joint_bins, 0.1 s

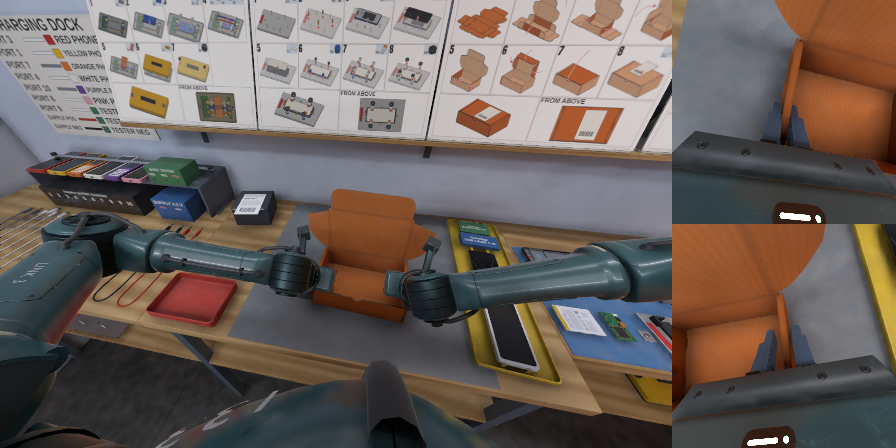R joints 88 29 -116 122 -148 78 -71, 457 -90 58, 66 -1 -75, -1 -100 0, 22. L joints 71 42 -97 125 31 -79 88, 441 120 44, 57 -3 -82, -6 -100 0, 9. Torso joints 392. Base. Camera 113 15 509, 75 14 -65, 18 -98 0

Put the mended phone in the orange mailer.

136 142 129 137 134 125 120 51 128 128 128 128 128 128 128 0 128 128 128 128
